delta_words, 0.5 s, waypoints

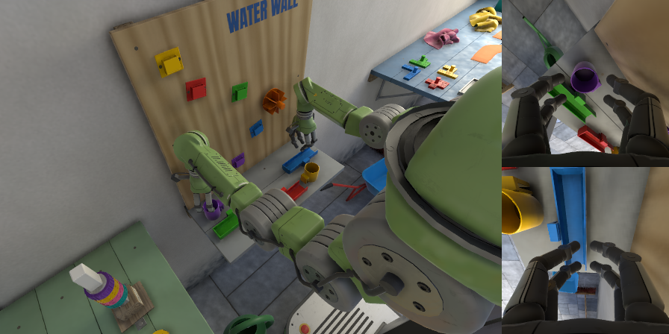R 176 781 778, 5 100 -5, -65 7 75, 14, tips 19 -15 146, 18 15 146, -18 15 146, -18 -15 147. L -183 740 496, 0 100 0, 1 0 100, 61, tips 18 39 147, 18 -39 147, -18 -39 147, -18 39 147. Base. Camera 1559, -4 76 65, 100 5 0

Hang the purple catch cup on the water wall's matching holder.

R right 0 tipaway 0 open 1t500500500i500501500m500500499r500500499 L right 1 down 33 ccw 1 close 8t500495500i500506500m500506500r500494500 B500500500
